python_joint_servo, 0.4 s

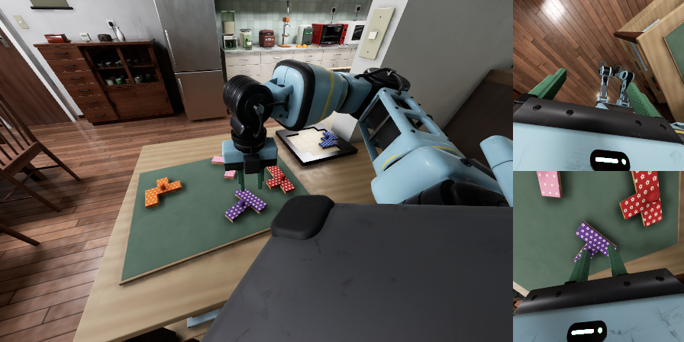R joints 142 72 -96 133 -78 94 -72, 381 -305 76, 0 0 -100, -72 -69 0, 33. L joints 157 53 -75 116 -51 115 -105, 361 246 286, 0 0 -100, 0 -100 0, 110. Torso joints 283. Base. Head -55 42. Camera 199 -68 391, 43 -61 -67, -82 -57 0
right.servo_j([2.485, 1.257, -1.671, 2.326, -1.366, 1.649, -1.262])
right.gripper.move(0.033)
left.servo_j([2.745, 0.924, -1.307, 2.023, -0.887, 2.014, -1.832])
left.gripper.move(0.110)
torso.move(0.283)
base.move(0.000, 0.000, 0.000)
head.move(-0.961, 0.732)

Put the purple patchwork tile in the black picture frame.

right.servo_j([2.432, 1.133, -1.665, 2.330, -1.396, 1.594, -1.239])
left.servo_j([2.746, 0.923, -1.306, 2.023, -0.886, 2.014, -1.832])
